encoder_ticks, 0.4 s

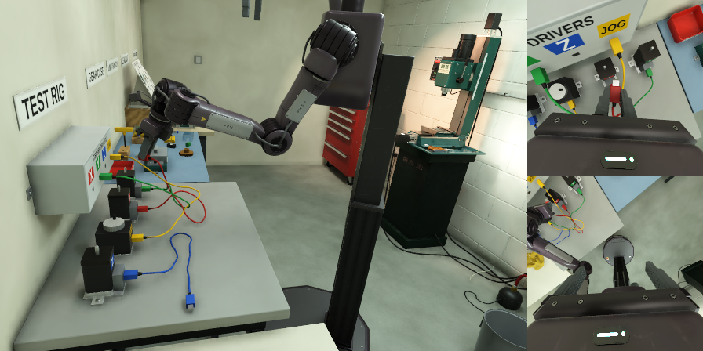R joints 165 -2 -119 83 -80 78 160, 375 23 644, 0 0 -100, 0 -100 0, 110. L joints 23 0 36 93 -71 -90 38, 567 365 224, 42 3 -91, 7 -100 0, 18. Torso joints 923. Base. Camera -16 1174 559, 23 -90 -37, -95 -28 8
3928,2028,689,2995,1135,2933,3866,110,2312,2044,2454,3106,1244,1019,2485,18,923,0,0,2048

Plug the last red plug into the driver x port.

3928,2030,689,2996,1135,2932,3866,110,2281,2079,2561,3150,1286,1009,2495,0,923,0,0,2048
